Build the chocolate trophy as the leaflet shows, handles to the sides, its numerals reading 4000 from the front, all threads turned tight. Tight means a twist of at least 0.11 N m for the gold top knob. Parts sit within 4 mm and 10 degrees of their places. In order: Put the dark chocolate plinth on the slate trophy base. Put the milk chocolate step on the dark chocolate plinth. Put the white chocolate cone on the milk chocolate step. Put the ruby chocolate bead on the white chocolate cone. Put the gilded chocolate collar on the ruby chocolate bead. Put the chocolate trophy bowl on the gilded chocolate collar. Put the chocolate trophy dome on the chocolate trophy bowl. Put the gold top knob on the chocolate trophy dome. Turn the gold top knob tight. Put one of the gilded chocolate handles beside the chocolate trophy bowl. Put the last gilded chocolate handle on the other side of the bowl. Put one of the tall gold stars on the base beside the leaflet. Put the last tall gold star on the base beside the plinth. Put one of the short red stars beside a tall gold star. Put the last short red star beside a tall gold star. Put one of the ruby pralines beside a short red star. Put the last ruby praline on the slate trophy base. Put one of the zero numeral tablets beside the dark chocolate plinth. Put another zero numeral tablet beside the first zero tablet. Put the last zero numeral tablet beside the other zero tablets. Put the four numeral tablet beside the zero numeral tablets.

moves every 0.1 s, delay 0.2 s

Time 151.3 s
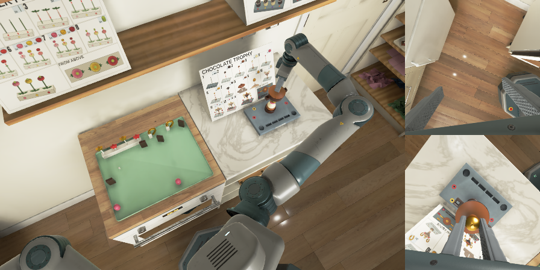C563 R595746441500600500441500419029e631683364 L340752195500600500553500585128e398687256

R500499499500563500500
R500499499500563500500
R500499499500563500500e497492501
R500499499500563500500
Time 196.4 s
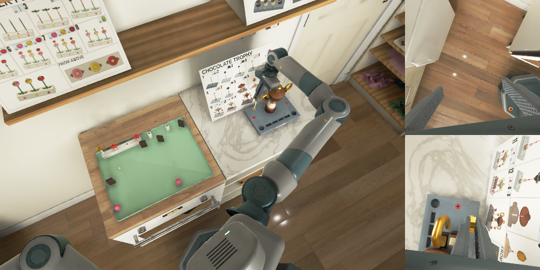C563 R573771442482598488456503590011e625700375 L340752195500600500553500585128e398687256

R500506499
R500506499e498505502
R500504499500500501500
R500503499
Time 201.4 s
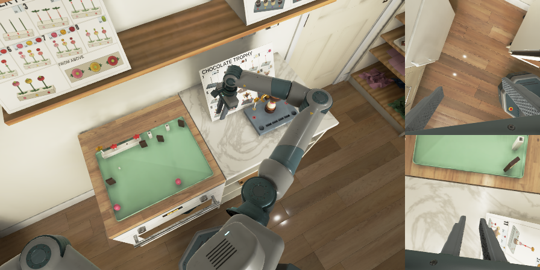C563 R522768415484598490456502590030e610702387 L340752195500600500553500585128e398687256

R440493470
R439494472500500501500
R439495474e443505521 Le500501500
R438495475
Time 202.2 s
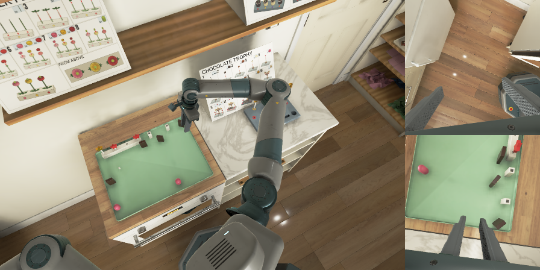C563 R478765397483598490456502590030e574706403 L340752195500600500553500585128e398687257

R436499483e435501503
R435500484501500502500
R435501486
R435501487
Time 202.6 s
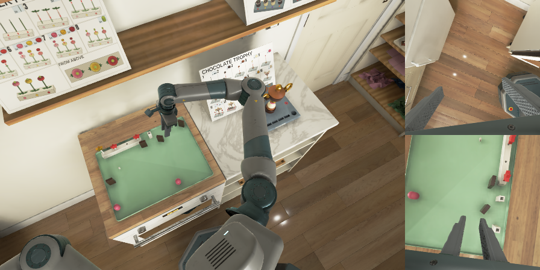C563 R455765391483598490456502590030e551708406 L340752195500600500553500585128e398687257

R435502488
R435503489
R434503489
R434502489
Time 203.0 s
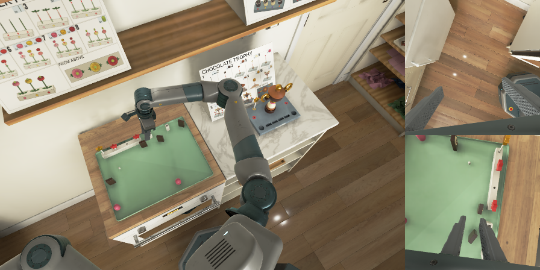C563 R432766387482598490456501590030e528708404 L340752195500600500553500585128e398688256

R434502489
R435501489
R436499489
R440494486
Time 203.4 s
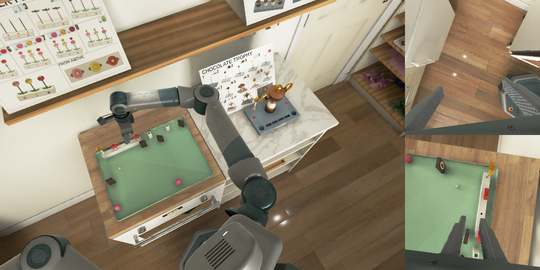C563 R408767383483598490455502590030e505709397 L340752195500600500553500585128e398688257

R447491483
R457492482
R468495484
R481497490
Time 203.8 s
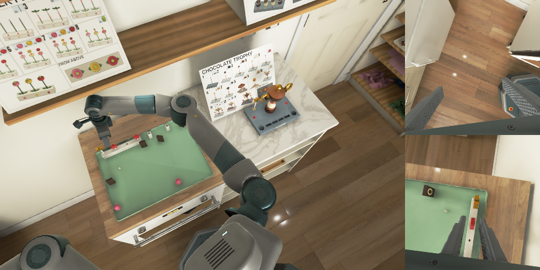C563 R386766379483598490455502590030e483707384 L340752195500600500553500585128e398688257

hold
hold
hold
hold
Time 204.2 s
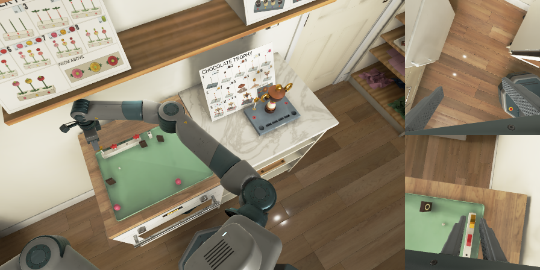C563 R377765375482598490455501590030e475706376 L340752194500600500553500585128e398688257

hold
hold
R502499500
R503499500
hold
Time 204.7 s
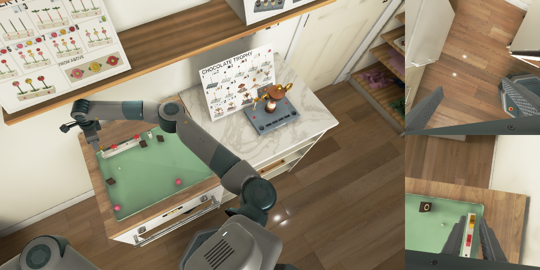C563 R377765375482598490456500590030e475706377 L340752195500600500553500585128e398688256

hold
hold
R501507500500499500500
R502514500500498500500
R502521500
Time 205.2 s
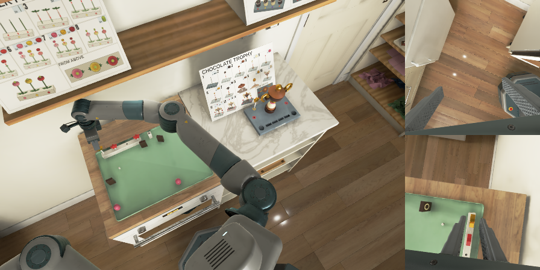C563 R377765375482598490456500590030e475706377 L340752195500600500553500585128e398688256

R502522500500498500500
R502521500
R501517499
R502511499501500501500
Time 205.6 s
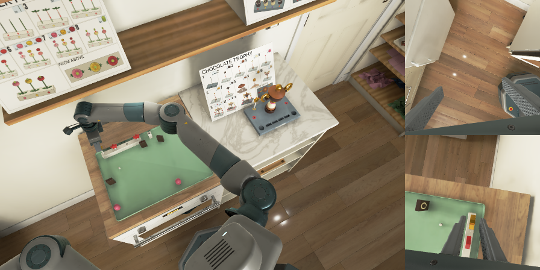C563 R377771375482598490454501589030e475709377 L340752195500600500553500585128e398688256

R502505499
hold
R501499500500500500493
hold
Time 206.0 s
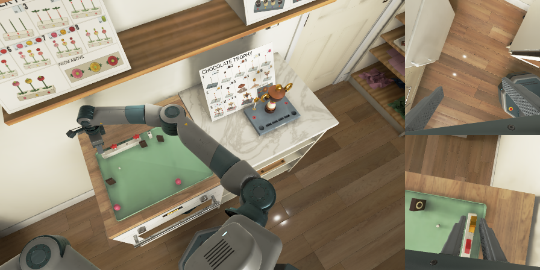C563 R377776375482598491453500588030e476712377 L340752195500600500553500585128e398688256

hold
hold
R502498499
hold
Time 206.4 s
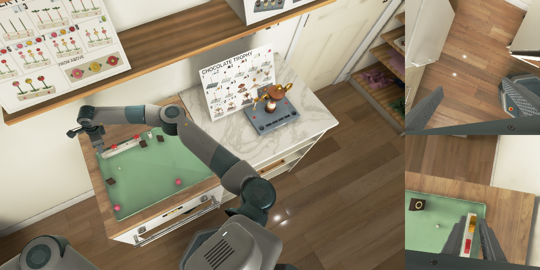C563 R377777375482598490453500588030e475712377 L340752195500600500553500585128e398688256

R502498499500500500493
hold
R501499499500500500494
hold
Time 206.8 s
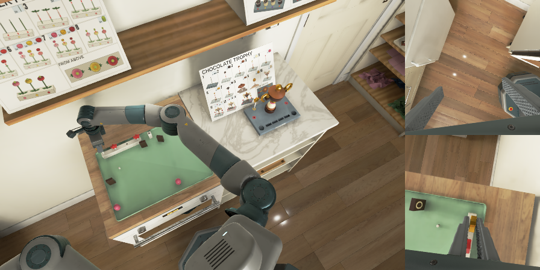C563 R378776375482598491453500588016e476712377 L340752195500600500553500585128e398688256

R501500499500500500496
hold
R501499500500500500496
hold
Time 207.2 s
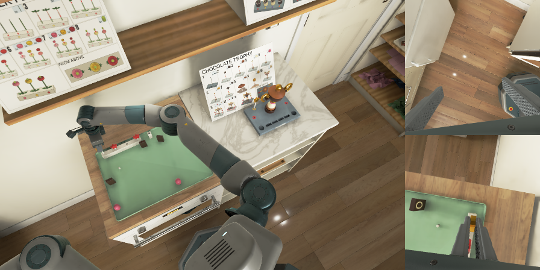C563 R377776375482598491453500588011e475712377 L340752195500600500553500585128e398688256

hold
R502493499
R502487499
R502482499
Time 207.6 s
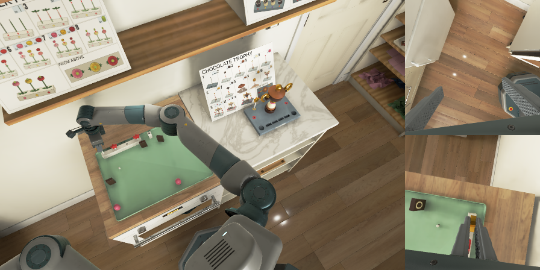C563 R377776375482598491453500588011e475712377 L340752195500600500553500585128e398688256

R502481499
R502481499
R503481498
R507484494
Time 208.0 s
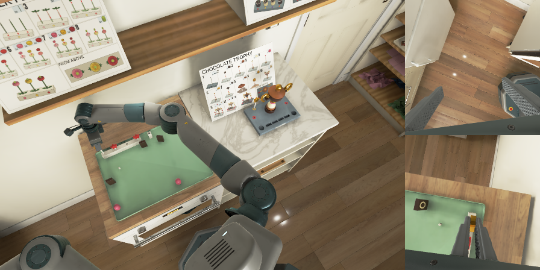C563 R378771375482598491453500588011e475709377 L340752195500600500553500585128e398688256

R512488490
R519492483
R526495478
R538497477499500500500
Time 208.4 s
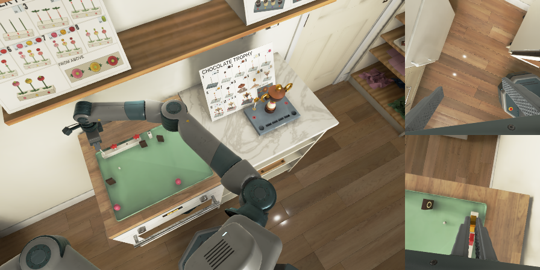C563 R380766373482598491453499588011e477707379 L340752195500600500553500585128e398688256

R547499479
R546500488
R540500497
R533500503
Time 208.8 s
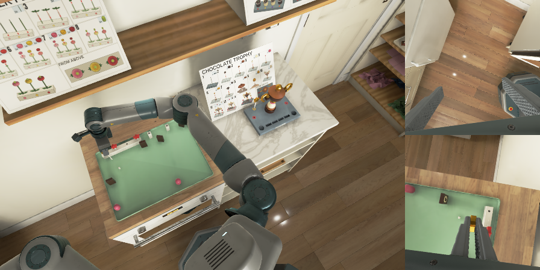C563 R392765365481598491454499589011e487707387 L340752195500600500553500585128e398688256

R530501504e520519511
R534500507e520543508
R544500513e528554509
R554500521e538546512
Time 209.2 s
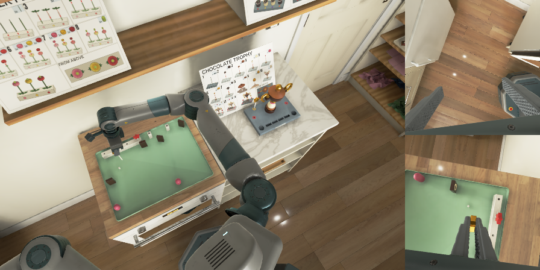C563 R404765366481598490453500588011e498709393 L340752195500600500553500585128e398688256

R560500526e550526517
R562500527499501499500e554512518
R562500528e556503517
R561500529e558499515
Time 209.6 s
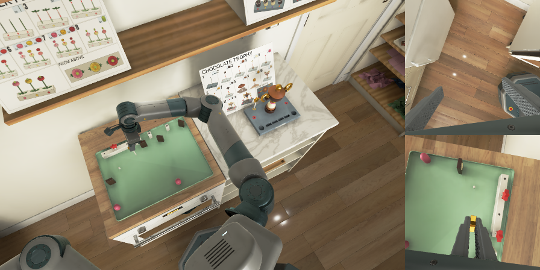C563 R422765373481598490454500589011e511725398 L340752195500600500553500585128e398688256

R560499530
R560499530
R560499530500500499500
R560500530
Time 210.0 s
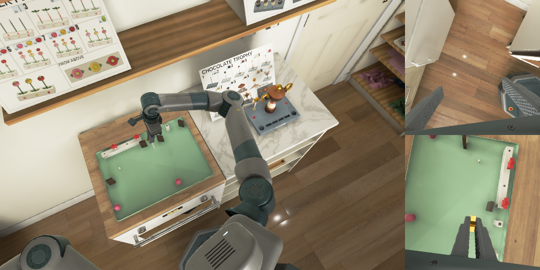C563 R444766383481598490454501589011e534725403 L340752195500600500553500585128e398688256

R559499530
R559499529499500499500
R559499529
R559499530
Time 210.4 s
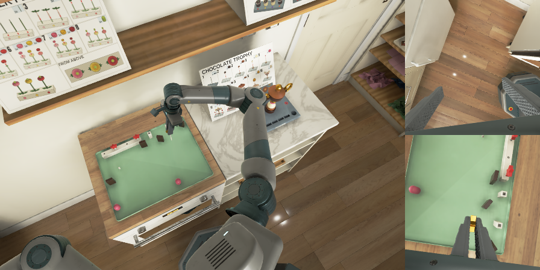C563 R465766394482598490454501589011e557722405 L340752195500600500553500585128e398688256

R559499530500501499500
R559498530
R559499529
R559499529
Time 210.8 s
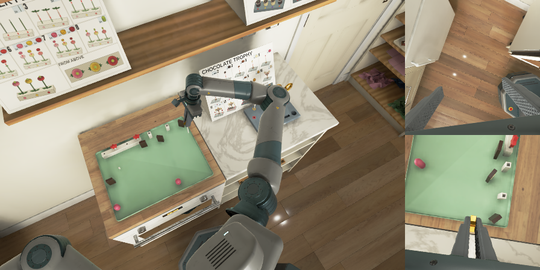C563 R486766404482598489455502589011e579716401 L340752195500600500553500585128e398688256

R559499530
R559499530500500499500
R559499530500501499500
R558499530e531480481
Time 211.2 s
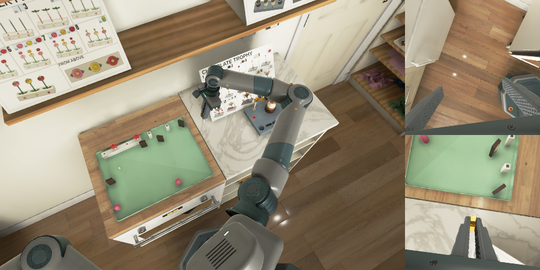C563 R507766415483598489455502589011e597706395 L340752195500600500553500585128e398688256

R559499530e527484482
R559498530e523484483
R559498530500500499500e519486485
R559498531e515490488
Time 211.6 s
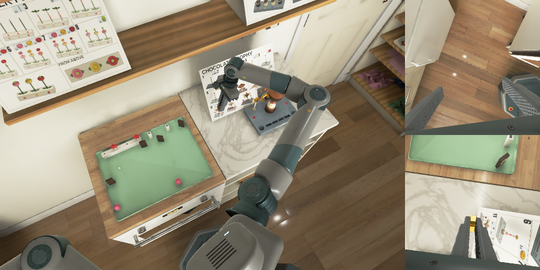C563 R528766426483598488456503590011e609698387 L340752195500600500553500585128e398688256

R557498532e511491490
R556497534e507496494
R553495537500501499500
R551492539
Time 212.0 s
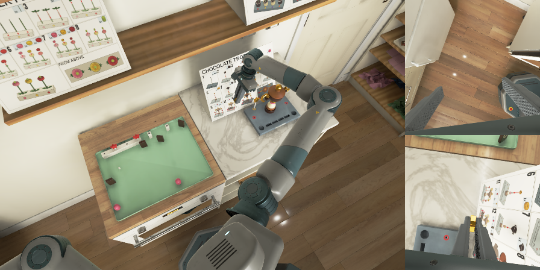C563 R548766437483598488456503590011e616693382 L340752195500600500553500585128e398688256

R552493538
R554494535
R557495532
R559497529
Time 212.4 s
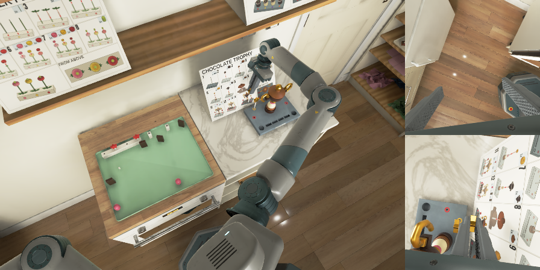C563 R567764451483598487456504590011e616694382 L340752195500600500553500585128e398688256

R560499526
R559504520
R556510509
R550513497
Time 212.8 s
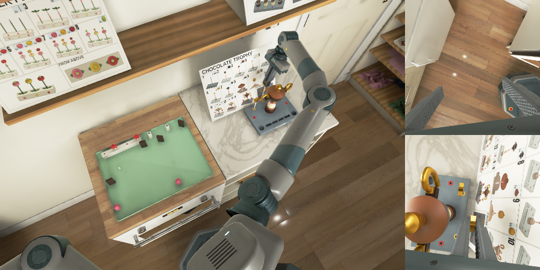C563 R588763461483598487456504590011e613695384 L340752195500600500553500585128e398688256

R541510488
R529504486e513497490
R516501489
hold
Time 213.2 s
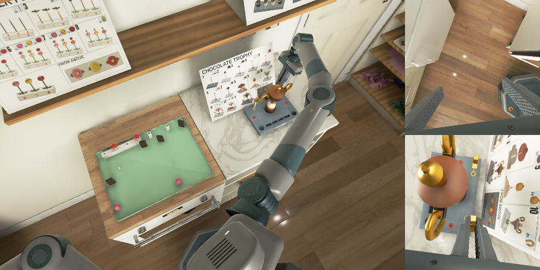C563 R605768461484598488456504590011e613695384 L340752195500600500553500585128e398688256

R501499498
hold
hold
hold
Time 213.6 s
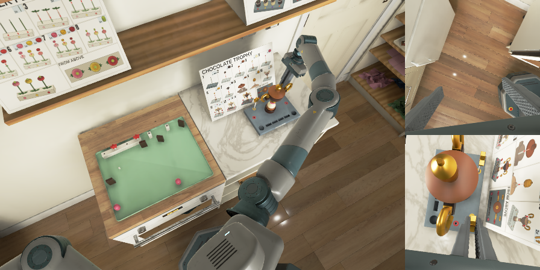C563 R607768459484598488456504590011e616695382 L340752195500600500553500585128e398688256

hold
R500498498
hold
R500498498
R500498498
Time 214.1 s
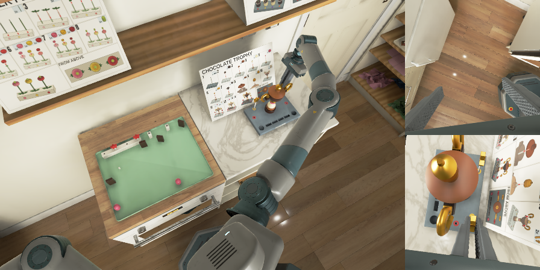C563 R607768459484598488456504590011e616695382 L340752195500600500553500585128e398688256

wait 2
R500501498e498496501
R500504498501500501500
R499506498
R499507498501500501500
R499506499
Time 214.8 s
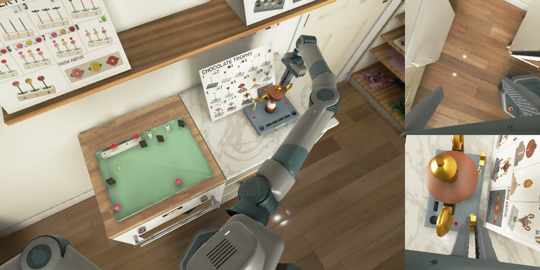C563 R607768459484598488456504590011e616694382 L340752195500600500553500585128e398687256

R500506499
R501506499
R501506499
R500506498
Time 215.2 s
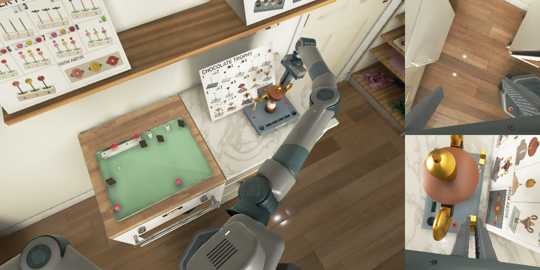C563 R607771459483598489456503590011e616694381 L340752195500600500553500585128e398687256

R500506498
R499505499
R500503500
hold
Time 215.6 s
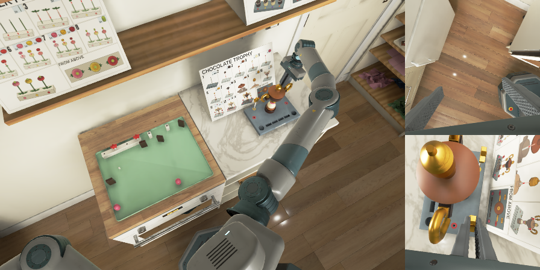C563 R607774459483598489456503590011e616694382 L340752195500600500553500585128e398687256

R500500499
hold
hold
hold
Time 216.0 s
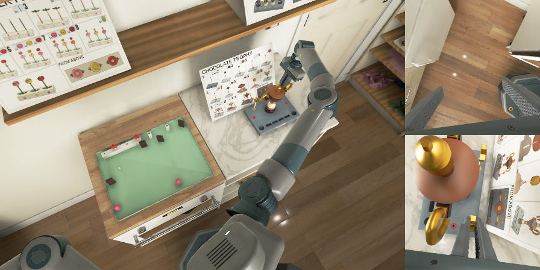C563 R607775459483598488456503590011e616695382 L340752195500600500553500585128e398687256

hold
R500499499501500500510
R500499499501500500509
hold
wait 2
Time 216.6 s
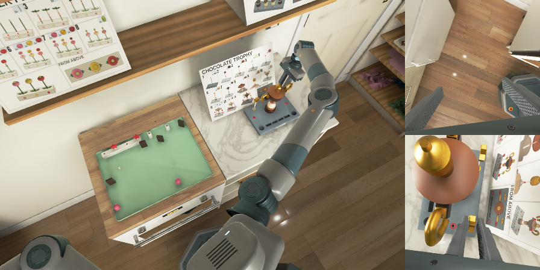C563 R607775459483598489456503590020e616695382 L340752195500600500553500585128e398687256

hold
R507491503
R515483506
R525476504
R533473496
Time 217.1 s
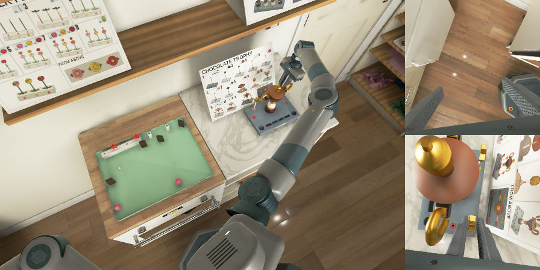C563 R607775459483598489456502590020e616695382 L340752195500600500553500585128e398687256

R538478478
R538487459500500501500e538481465
R534497444e549478451
R528502438500500501510e548479446
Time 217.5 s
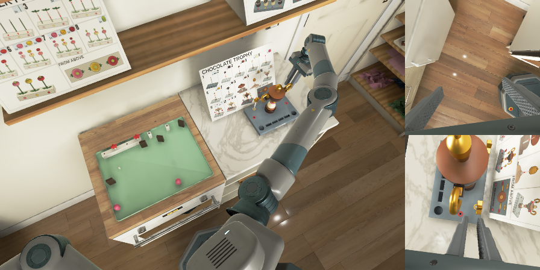C563 R618767459483598489456502590020e616693382 L340752195500600500553500585128e398687256

R515505435499500501500e543481444
R501506435499500502500e537482445
R482506440
R465504447499500502500
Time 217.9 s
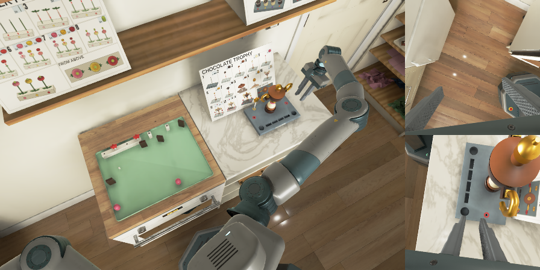C563 R628767439482598490456502590030e633685362 L340752195500600500553500585128e398687256

R450502458
R441501467499500502500e503489489
R436500475e499493498
R434499480499500503500
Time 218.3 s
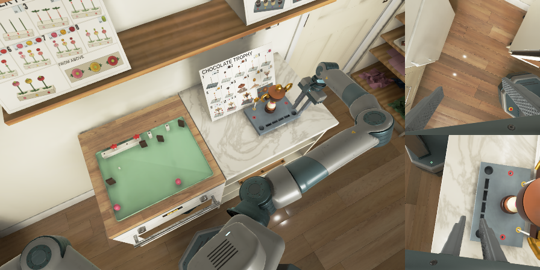C563 R618769420481598489456502590030e641678346 L340752195500600500553500585128e398687256

R433499483
R433499484
R433499484499500502500e488500520
R433499484e487504523
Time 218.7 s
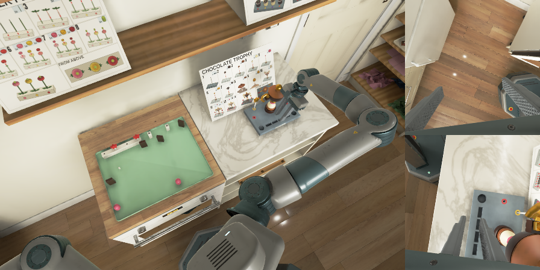C563 R595769413479597489456501590030e640675346 L340752195500600500553500585128e398687256

R433500485499500503500
R434500485
R434500486
R434500486500499502500e478512534
